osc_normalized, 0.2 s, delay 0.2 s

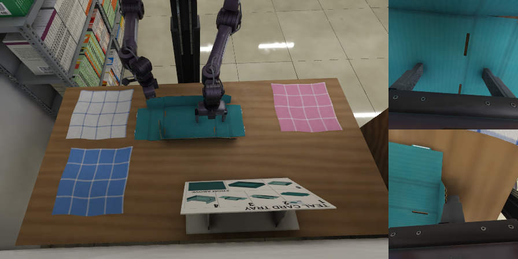R 338 -180 40, 0 0 -100, -97 -24 0, 0. L 462 94 15, 0 0 -100, 2 100 0, 110. Base. Camera 964 12 871, -47 0 -88, 5 100 -2

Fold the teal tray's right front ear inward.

[0.049, -0.006, 0.003, 0.003, -0.004, 0.112, 1.00, 0.000, 0.000, 0.000, 0.000, 0.000, 0.000, -1.00, 0.000, 0.000, 0.000]
